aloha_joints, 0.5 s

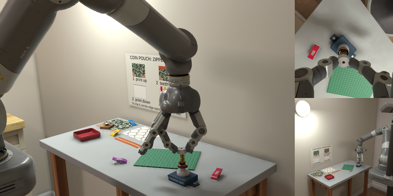R joints 69 39 62 106 -60 71 -144, 538 -201 108, 0 0 -100, -68 73 0, 19, tips 0 -23 176, 30 108 170, 0 20 178, -30 95 177. Torso joints 702. Base. Camera -153 -856 476, 64 73 -23, 74 -67 -6
[1.211, 0.682, 1.075, 1.851, -1.039, 1.231, -2.510, 0.13, 0.000, -0.023, 0.176, 0.030, 0.108, 0.170, 0.000, 0.020, 0.178, -0.030, 0.095, 0.177, 0.702, 0.000, 0.000, 0.000]

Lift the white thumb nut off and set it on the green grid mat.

[1.313, 0.833, 1.276, 1.849, -1.269, 1.380, -2.829, 0.03, 0.000, -0.014, 0.173, 0.030, 0.108, 0.170, 0.000, 0.006, 0.173, -0.030, 0.095, 0.177, 0.702, 0.000, 0.000, 0.000]
